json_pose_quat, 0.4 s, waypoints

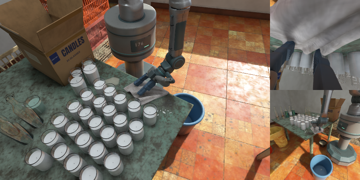R 481 -167 606, 0 -80 -60, 99 -10 13, 60. Camera 977 -380 1305, -58 22 -78, 42 91 -6
{"arm": {"position": [0.481, -0.167, 0.606], "rotation": [0.340, 0.684, 0.577, -0.289], "gripper": 0.060}}

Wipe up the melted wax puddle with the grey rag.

{"arm": {"position": [0.480, -0.167, 0.601], "rotation": [0.347, 0.689, 0.569, -0.284], "gripper": 0.000}}
